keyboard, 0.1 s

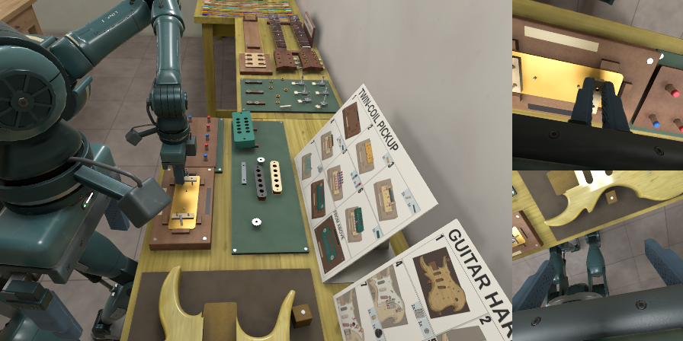R -148 307 177, 0 100 0, -7 0 -100, 110. L -156 561 574, 0 100 0, -5 0 100, 12. Base. Camera 1471, 3 68 73, 100 -5 0

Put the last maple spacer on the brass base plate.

L> f4 s1 x3
